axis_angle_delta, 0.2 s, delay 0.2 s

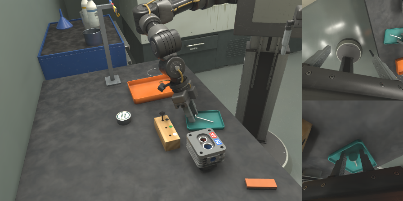R 557 -269 21, 1 37 -93, -100 3 0, 35. L 504 40 274, 0 0 -100, 0 -100 0, 110. Camera 1239 -145 566, -76 -32 -56, -34 94 -7

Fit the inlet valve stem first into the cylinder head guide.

right position: 0.0 0.0 0.0; gripper: 3.2
left position: 0.0 0.0 0.0
